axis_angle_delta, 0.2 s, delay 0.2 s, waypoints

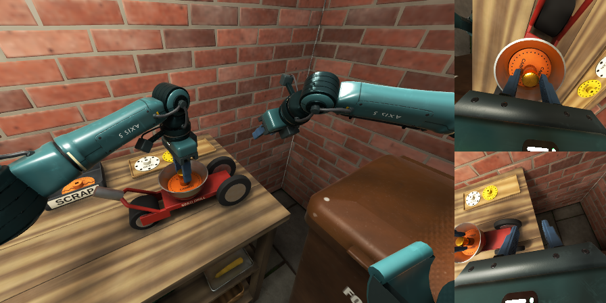R 516 -298 221, 68 7 -73, 11 -99 0, 48. L 516 -50 142, 2 1 -100, 96 29 2, 39. Base. Camera 112 -31 479, 77 -29 -57, -35 -94 0

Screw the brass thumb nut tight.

right position: 0.0 0.1 0.0; rotation: -0.39 0.20 -0.90 0.2
left position: 0.1 0.0 0.0; rotation: 0.01 0.03 -1.00 16.1; gripper: 0.1
base: 0.0 0.0 0.0
